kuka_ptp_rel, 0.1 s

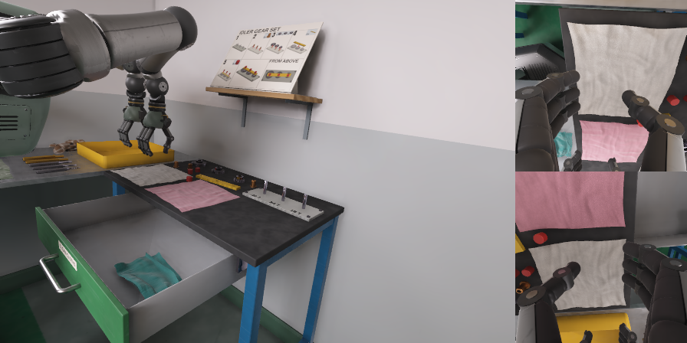R joints 114 0 -114 81 -70 27 2, 546 39 933, 0 -1 -100, -98 20 0, 54, tips 0 -37 145, 23 35 146, 0 36 146, -23 35 146. L joints 117 29 -122 90 -72 23 -44, 583 206 934, 0 0 -100, 98 -22 0, 55, tips 0 37 145, 23 -35 147, 0 -35 146, -23 -35 147. Torso joints 665. Base. Camera -142 -763 1153, 86 45 -25, 49 -87 11

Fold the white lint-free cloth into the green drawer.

R: PTP_REL {A1 0.00, A2 0.08, A3 0.00, A4 0.05, A5 0.02, A6 -0.02, A7 -0.02}
R: GRIP(54.9)
L: PTP_REL {A1 -0.01, A2 -0.07, A3 0.01, A4 -0.04, A5 -0.02, A6 0.01, A7 0.03}
L: GRIP(55.1)
SET_base({forward -0.2, left 10.2, turn_left 0.51})
